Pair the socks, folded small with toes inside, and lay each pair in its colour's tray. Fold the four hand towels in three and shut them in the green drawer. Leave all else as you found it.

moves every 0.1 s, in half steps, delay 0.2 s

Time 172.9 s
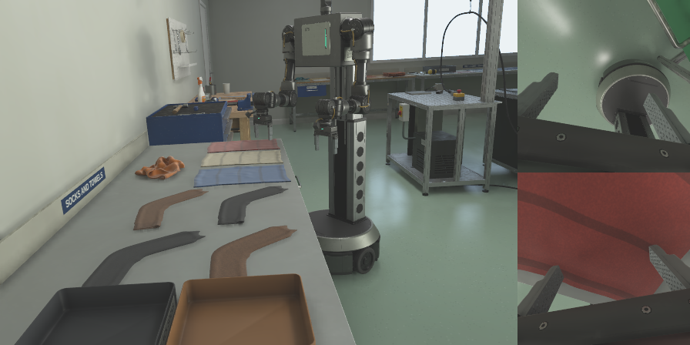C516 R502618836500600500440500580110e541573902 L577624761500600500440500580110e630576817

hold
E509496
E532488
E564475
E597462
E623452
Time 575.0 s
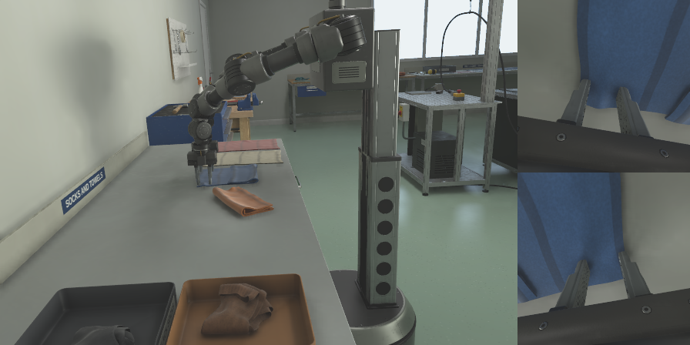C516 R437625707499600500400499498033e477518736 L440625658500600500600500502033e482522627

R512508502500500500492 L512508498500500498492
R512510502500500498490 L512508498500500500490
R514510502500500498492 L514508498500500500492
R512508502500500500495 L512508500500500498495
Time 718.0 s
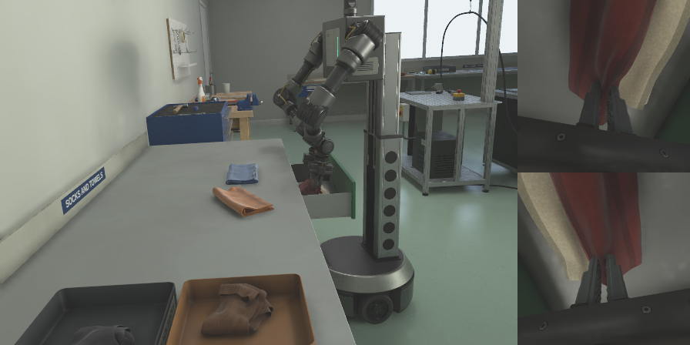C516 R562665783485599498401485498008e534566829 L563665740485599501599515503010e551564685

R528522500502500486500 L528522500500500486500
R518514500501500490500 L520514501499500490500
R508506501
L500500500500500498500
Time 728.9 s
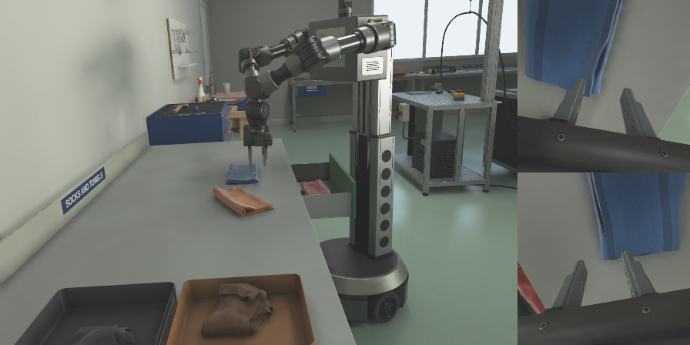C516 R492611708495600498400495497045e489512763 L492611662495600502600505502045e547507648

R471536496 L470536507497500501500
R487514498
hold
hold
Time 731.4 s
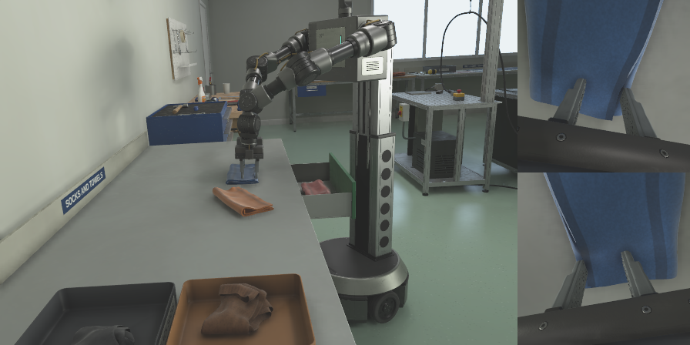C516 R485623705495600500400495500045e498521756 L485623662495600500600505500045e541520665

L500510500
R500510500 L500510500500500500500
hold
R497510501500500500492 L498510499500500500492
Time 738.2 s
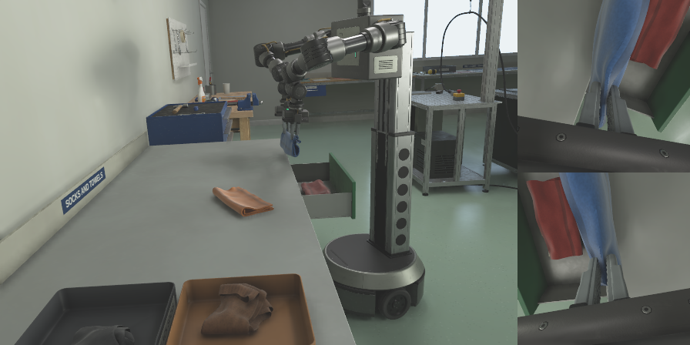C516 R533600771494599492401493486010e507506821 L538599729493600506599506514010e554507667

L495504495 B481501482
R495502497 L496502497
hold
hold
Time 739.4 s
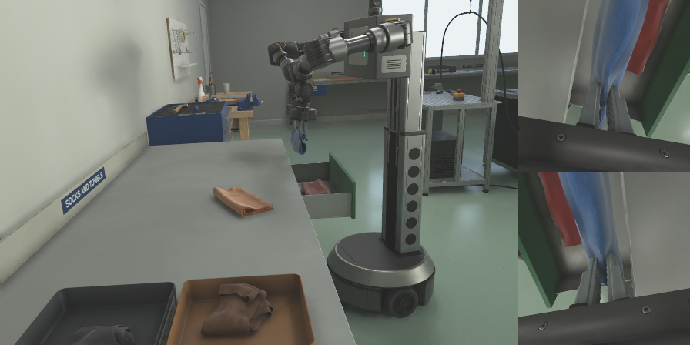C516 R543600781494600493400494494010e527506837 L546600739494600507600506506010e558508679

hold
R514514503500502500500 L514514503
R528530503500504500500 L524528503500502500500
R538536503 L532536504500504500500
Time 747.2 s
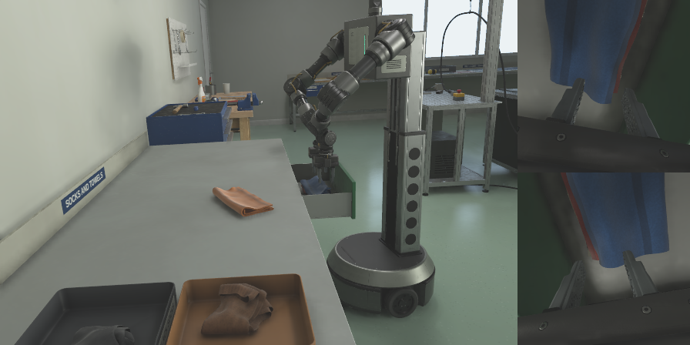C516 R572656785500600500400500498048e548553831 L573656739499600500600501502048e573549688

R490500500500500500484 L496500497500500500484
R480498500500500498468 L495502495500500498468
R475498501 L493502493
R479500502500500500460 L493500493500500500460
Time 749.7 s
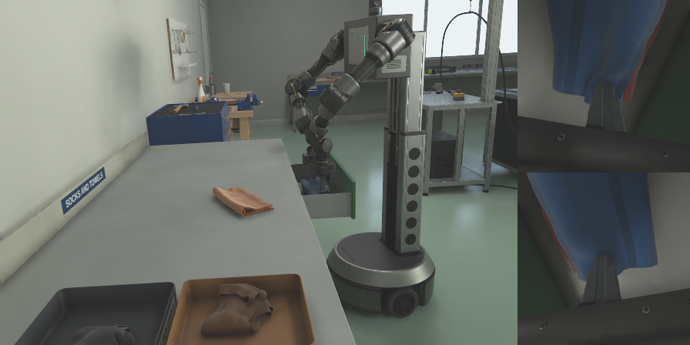C516 R565665785500600500400500498000e549554830 L569665737500600500600500502000e575553691

R512508500 L512506500
R512508500 L512504500
R514506501 L514504501
R512504500 L512504500
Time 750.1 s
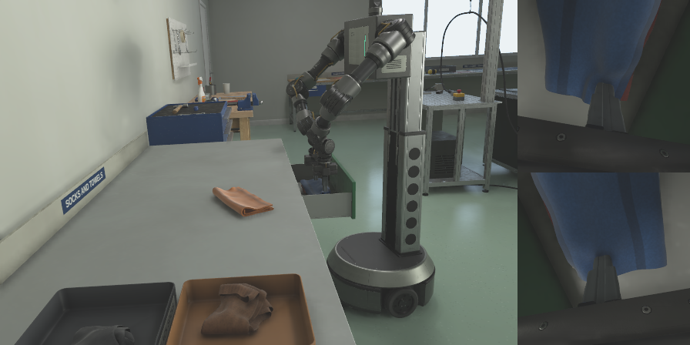C516 R567666785500600500400500498000e551556830 L572666737500600500600500502000e576554691

R510502500 L508504502
hold
L500500500
hold
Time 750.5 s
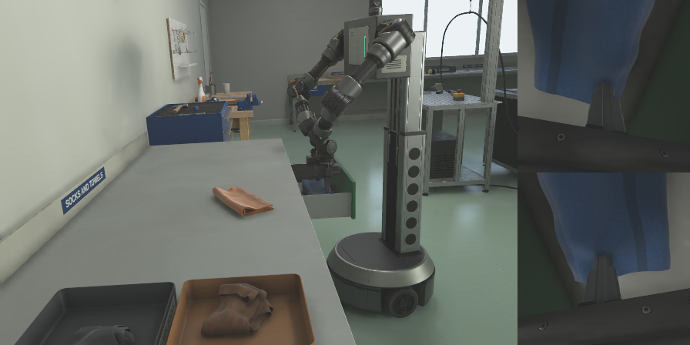C516 R570667785500600500400500498000e552557830 L574667737500600500600500502000e577555690

hold
R498480500500498502500 L500482500
R498460500 L500462500e484478489
R498446500e472470509 L498448500500500502500
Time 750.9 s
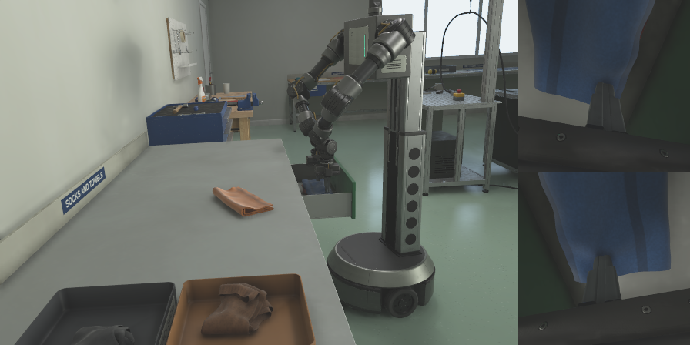C516 R570667785500600500400500498000e552557830 L574666737500600500600500502000e577555690

R500444502500500500510e472468509 L500446500500500502510
R500436502498500502500e472466517 L496438499502500500500
R502432502494500501520e473466523 L492434500504500501520
R505428505494500501500e473464525 L488428500506500501500
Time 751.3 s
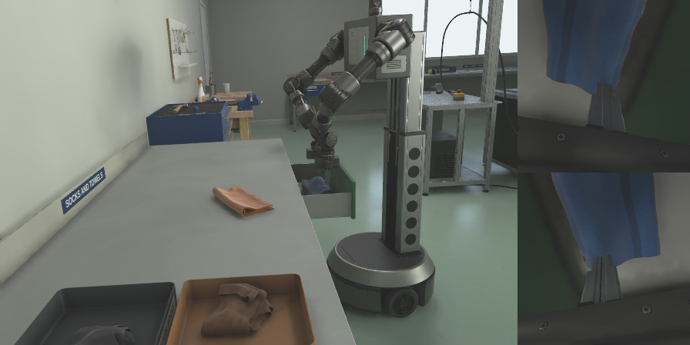C516 R569658785499600500400499497000e547552831 L574657737499600500600501502000e574550687

R501426506494500501512e473464523 L484426501508500502532
R491426504493500503500e471458523 L478424498508500502500
R480426500491500502513e469452520 L472426499507500504528
R467426500493500503500 L465426499507502504500
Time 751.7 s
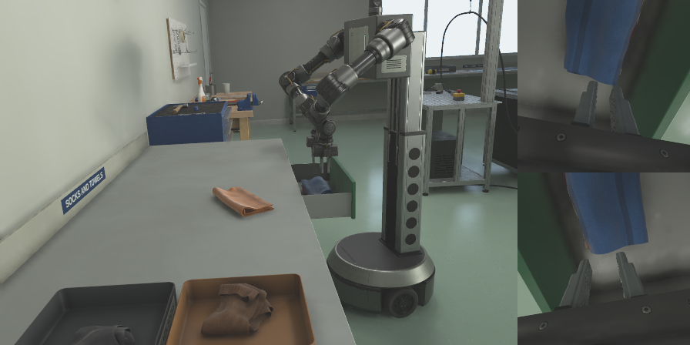C516 R570641786498600495400498497032e542545836 L571641737498600505600502502025e571541681

R460426498494500501500 L461428501506502501500
R455428499498500502500 L457428500504500501500
R455430499 L455430499500500502500
R454430497504500501500 L455430501496500501500
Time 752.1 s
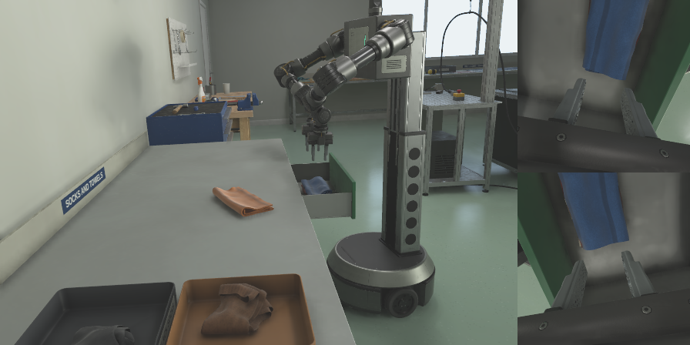C516 R563626786496599490400496497045e535535841 L564626737496599510600504502045e567531675

R452430497504500501500 L453430503e471436515
R450432494504500503500 L451432503496500501500
R452438495 L451436503
R468458496502500500500 L467458504
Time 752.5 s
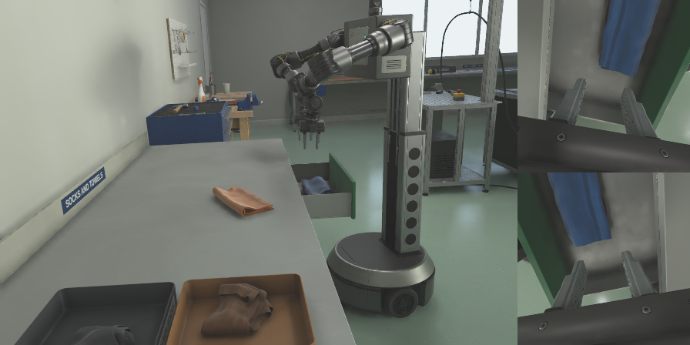C516 R553612785495600491400495497045e530522841 L554612737495600508600505502045e562519676

hold
R498498500502500500500
hold
hold
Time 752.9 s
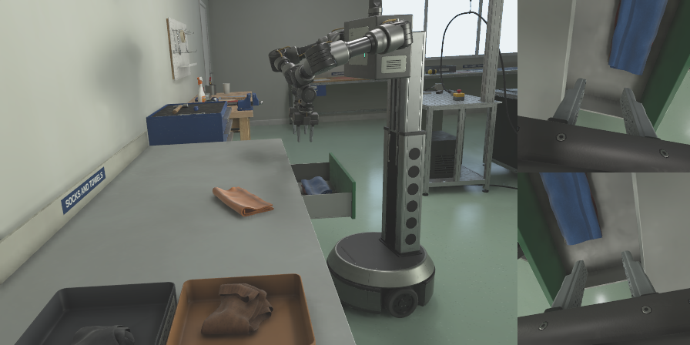C516 R548605785495600492400495497045e528514842 L549605737495600507600505502045e559512677

B500500502
B500500507
B500500514
B500500522
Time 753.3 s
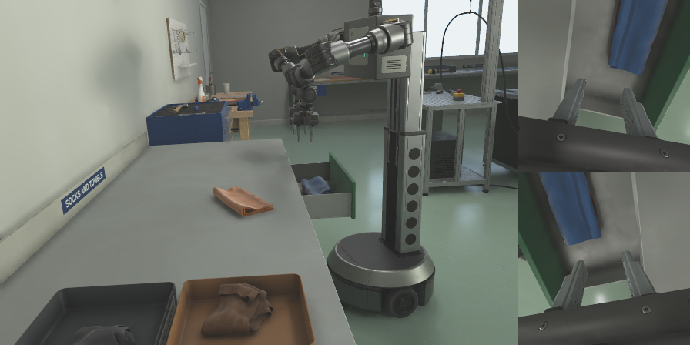C516 R548605784494600493400494497045e528514841 L549605737495600507600505502045e560512677

R501500496 L501500496 B500500530
B500500537
B500500543
B500500549
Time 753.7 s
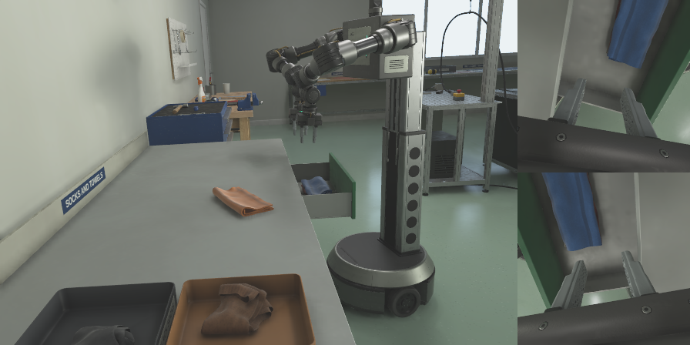C516 R547605777495600492401494489045e525514833 L552605729494600506599505510045e566512672

B500500556
L503500499500498500500 B499500560
B499500566
B499500571
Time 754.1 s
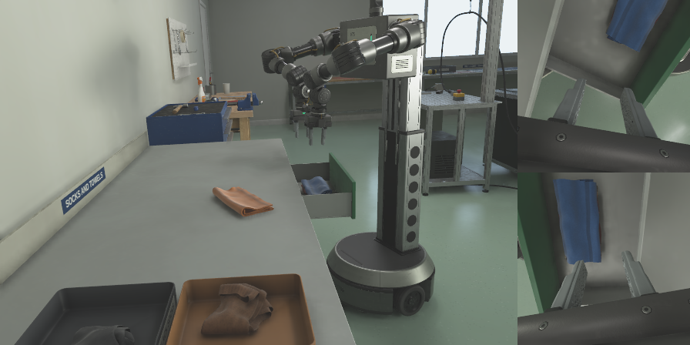C516 R549605761496600492404494474045e518514814 L561605715493600505597505525045e583512660

B500500575
R501500498 B499500577
B499500580
B499500583
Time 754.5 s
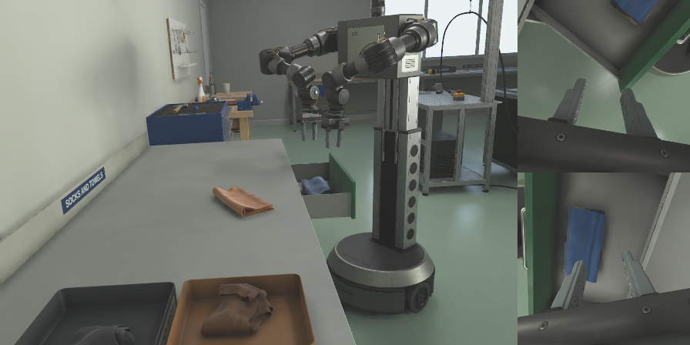C516 R554605742498600491410494457045e514514786 L575605699492600504590505543045e609512649

L503498500 B500500584
B499500584
B499500584
B499500583
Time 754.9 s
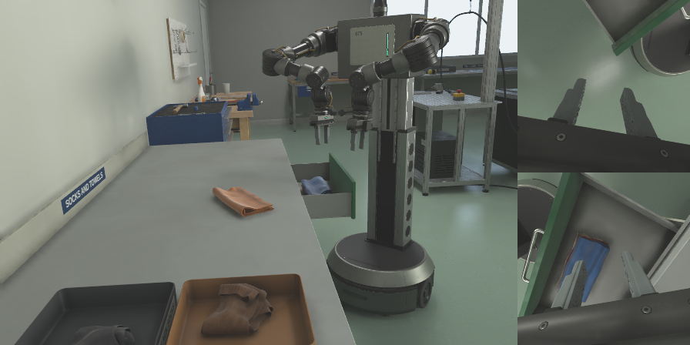C516 R569605717500600491426494434045e516514752 L600605681491600502575505566045e643512643

B499501581
B499501579
B499501576
B499501573
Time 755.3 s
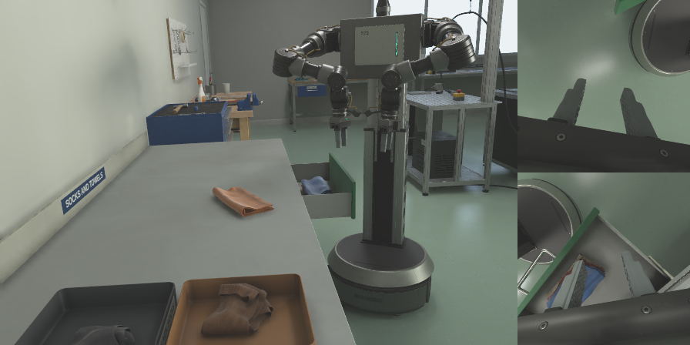C516 R587605699502600491444494417045e528514719 L626605672491600500556505583045e677512645

B500501568
L498500501 B500501563
B499501558
B499501552
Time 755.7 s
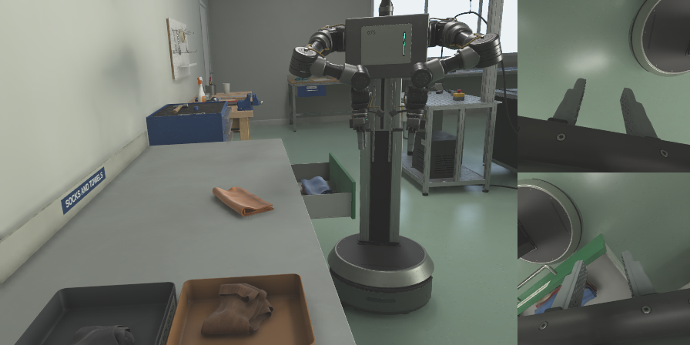C516 R606605687504600492463494407045e544514694 L650605669491600498537505593045e706512654

L498498502 B499501548
B499501540
B499501533
R498500502 B500501526
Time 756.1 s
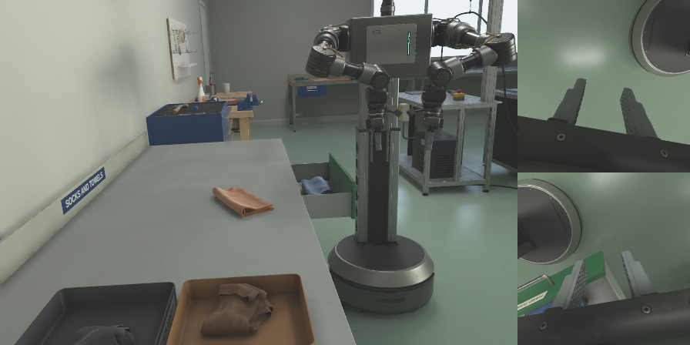C516 R620605681505600493478494403045e559514678 L666605671492600496522505597045e725512665

L498500500 B500501518
R496500500 B499501510
L496500500 B501501504
B509501501
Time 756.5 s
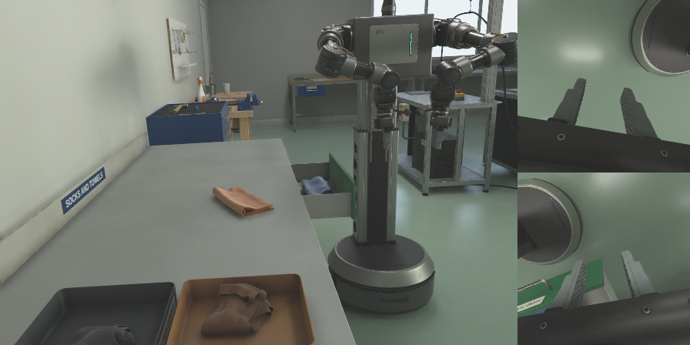C516 R627605679506600493485494401045e568514671 L674605672492600496515505599045e735512672

B522501498
L504502494500502500500 B536500493
B548500489
L498504490 B556499490
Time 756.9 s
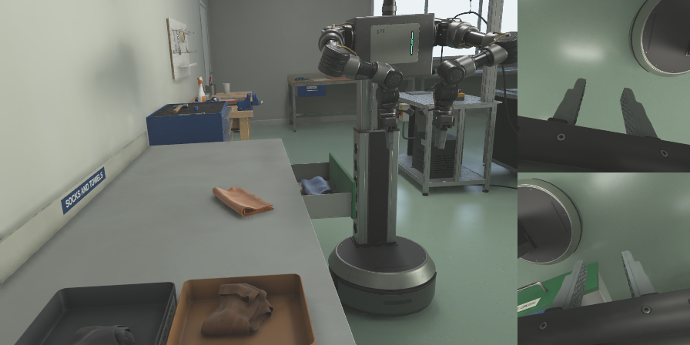C516 R629604676506600493487493401045e571514664 L676604670493600495513506599045e737512669

B559499490
B558499491
B555498493
B547498493
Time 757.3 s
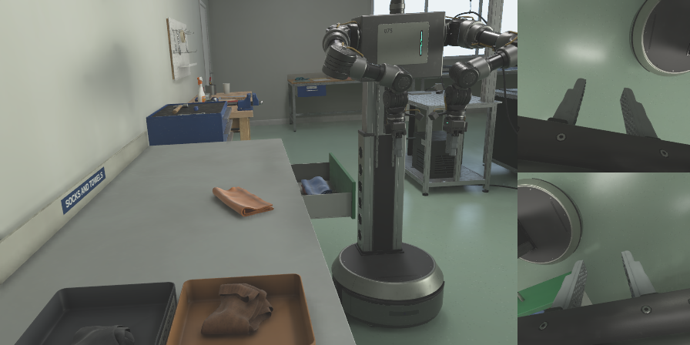C516 R629605648506600494486494401045e570514642 L676605642493600496515505599045e737512646

B537498496
B523498498
B510498498
B503498496
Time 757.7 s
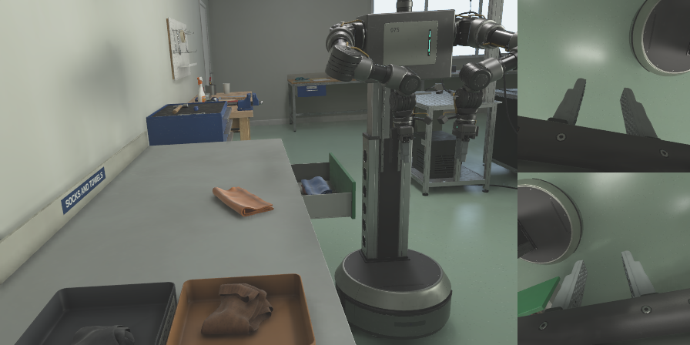C516 R629605629506600494485495401045e570514622 L676605622492600496516505599045e737512625

B504498489
B509498480
B513498471
R496504492 B517498463
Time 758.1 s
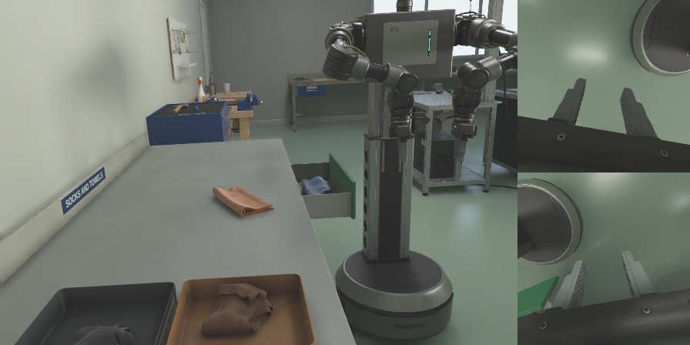C516 R626604630506600493482494402045e567514621 L672604621492600495519506598045e734512619

L496502498 B520498455
B523497448
R498498504 B525497442
B527497438
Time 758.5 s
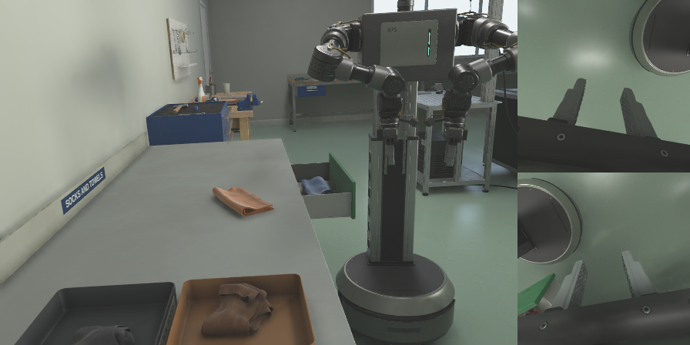C516 R612605625505600493470494405045e555514624 L658605610492600497531505595045e720512603

B529497435
B532497429
B533496425
B534496421
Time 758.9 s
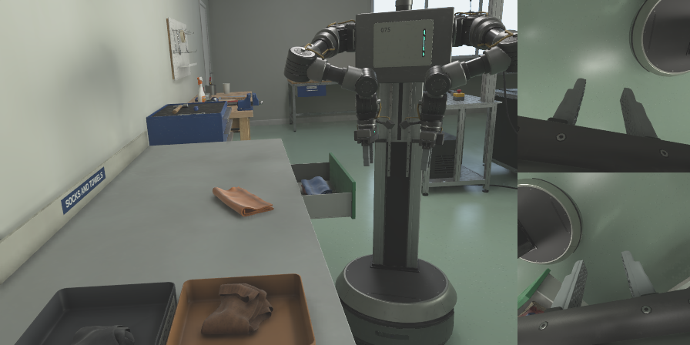C516 R591605623503600492451494413045e535514634 L632605599491600499550506587045e693512581

B534496423
L496498502 B534496423
B534497425
B533497428
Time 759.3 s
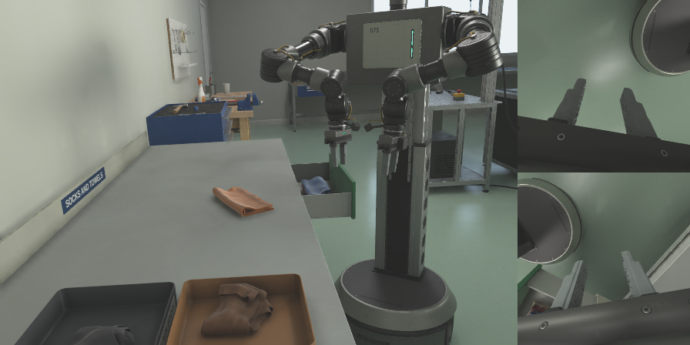C516 R564605626501600491431494428045e513514650 L598605593491600501570505571045e654512560

L503500500 B532497429
B530497432
B527498439
B525498445
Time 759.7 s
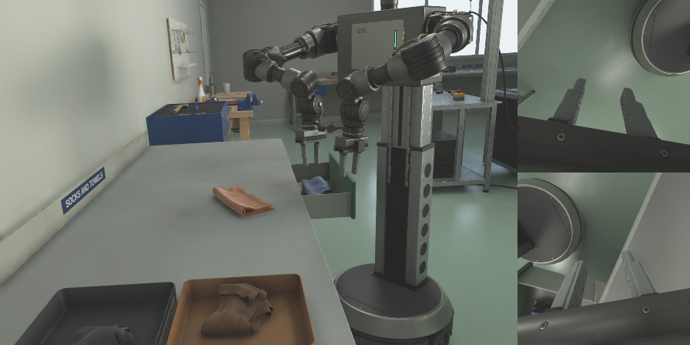C516 R541605635499600491416494446045e497514671 L566605595492600503585505553045e611512550

B523498450
B520498457
B517499464
B514499471
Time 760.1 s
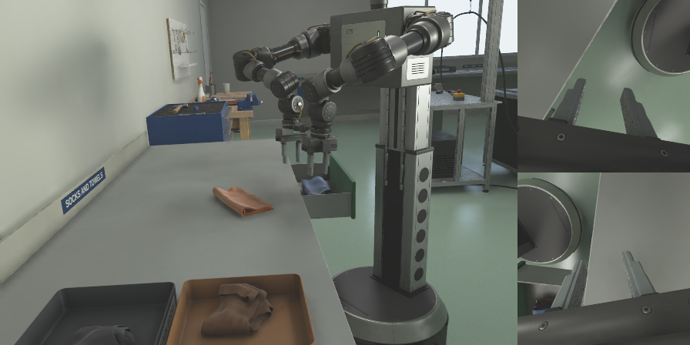C516 R525605646497600491408494462045e487514690 L542605602492600504593505537045e577512549

L503498499 B510499479
B506499485
R504498497 B502499493
hold
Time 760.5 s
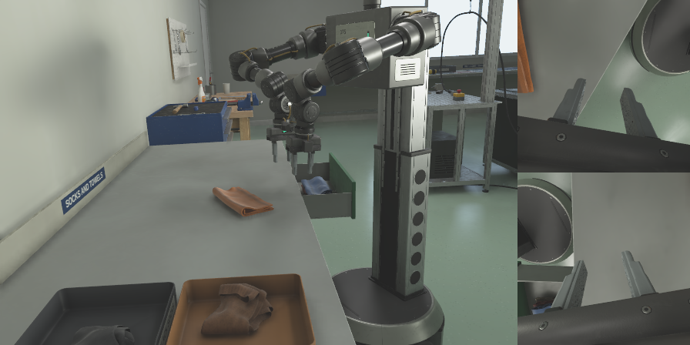C516 R517605652497600492405494470045e484514700 L531605606493600505596505529045e559512551

L503500499
hold
hold
hold
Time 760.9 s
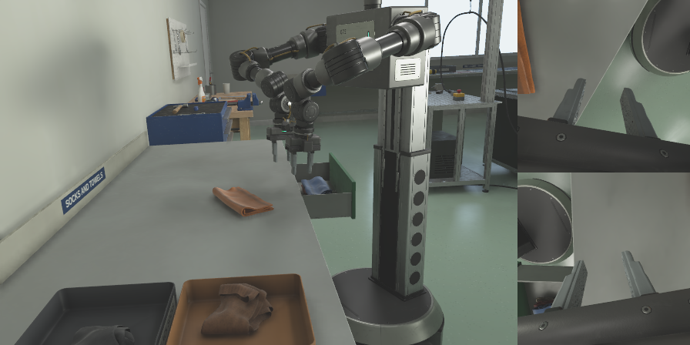C516 R518604651496600492405494471045e483514700 L531605606493600505596506528045e557512551

hold
hold
R474500476500496500500 L482500482500496500500 B500500500
R445502453502494501500 L459502466498492499500
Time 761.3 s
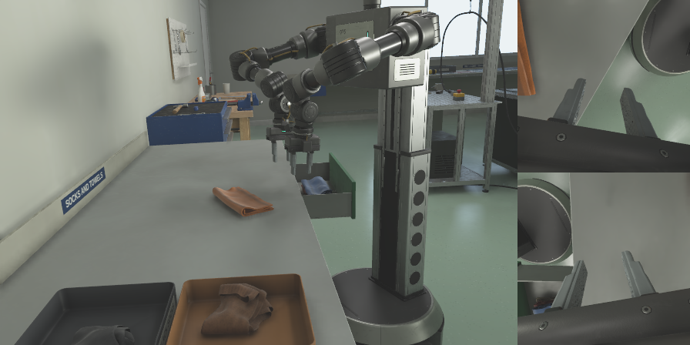C516 R517605652496600492405494471045e484514701 L531605607493600505596506528045e557512551

R431504441502492501500 L448504456498490499500
R433506442502492501500 L447506458498492499500
R437508446502492501500 L448508461498492499500
R439508452502492501500 L449508463498490499500
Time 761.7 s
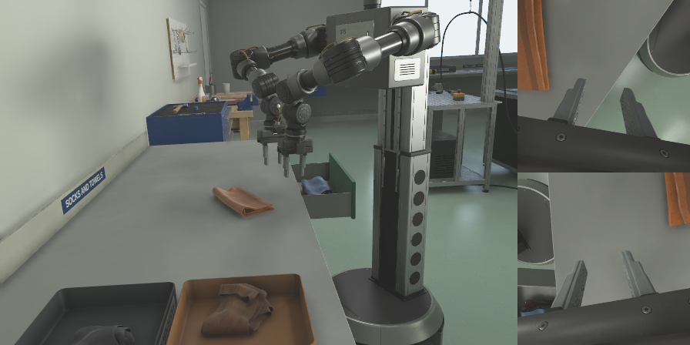C516 R507605643497600493406494467045e484513699 L523605600493600504594505533045e557511551

R442510455502492501500e512492463 L450510466497490501500
R440512459502492501500 L449512468497490501500
R444514461501490503500 L451516469498492499500
R444518465499492502500 L451518469498492499500
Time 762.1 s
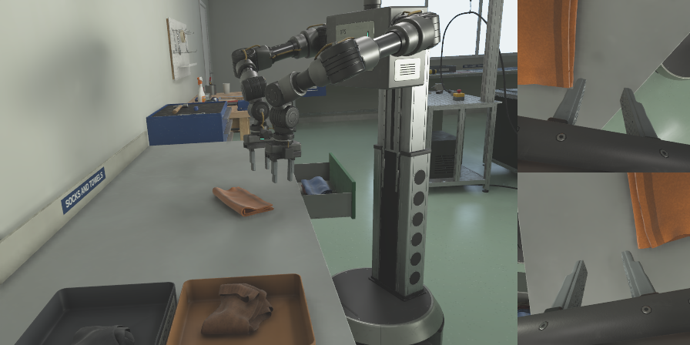C516 R495607633497600494408495461045e486512692 L513607593494600502592505539045e556511552

R446524469502496501500 L449524472497494501500
R447530471504498502500 L450530475496498500500
R452540476504500504500 L452540476494500499500
R454544480 L453542477
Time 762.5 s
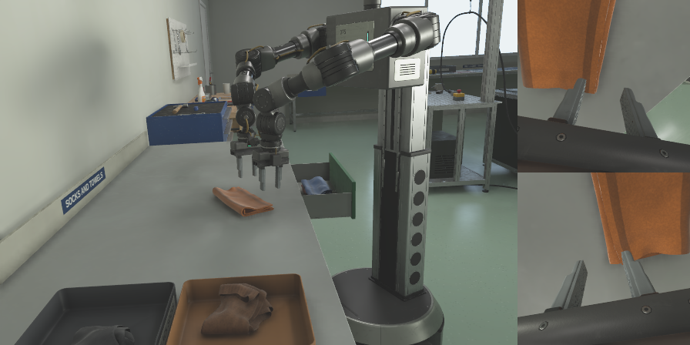C516 R483612626497600496410495457045e490513684 L502612587494600501590505543045e553513558

R470530488 L470530488
R488512496502500501500 L487510496
hold
hold
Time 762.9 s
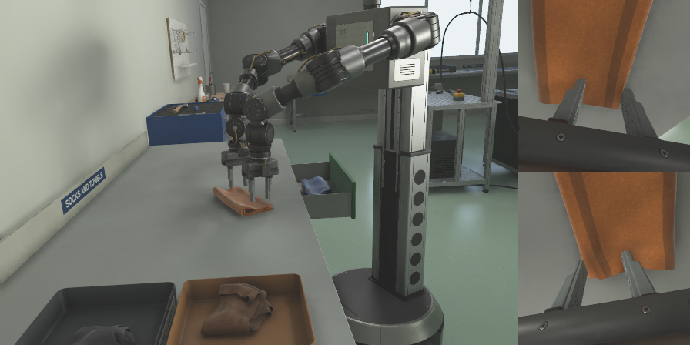C516 R476618623496600497410495457045e496518675 L495618583495600499590505543045e549518568

hold
L500500500498500499500
R498504499 L500504500
R496516498499500502500 L499518502
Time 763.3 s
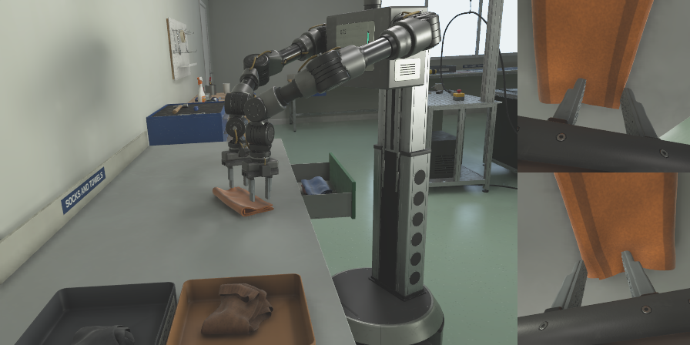C516 R476618623495600498410495457045e497519674 L495618583495600498590506543045e549518568

R496530498 L499532502500498500500
R499524497 L500526500
R498510499
hold
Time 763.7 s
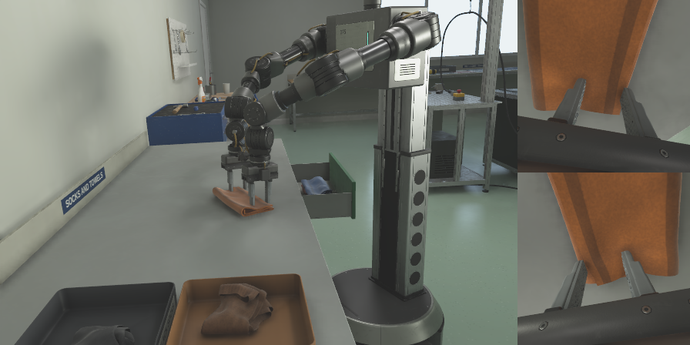C516 R475622623495600498410494457045e499521673 L494623583495600498590505544045e548521571

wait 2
R500504500 L500504500
R500508500 L500506500
R500510500 L500508500499500497500
R500512500 L500508500
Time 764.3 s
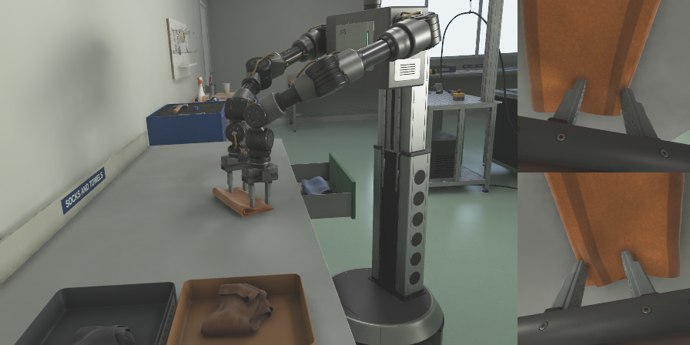C516 R475623622495600498410494457045e500522672 L494623583495600497590506544045e548522571

R500512500 L500508500
R500512500 L500510500
hold
L500510500
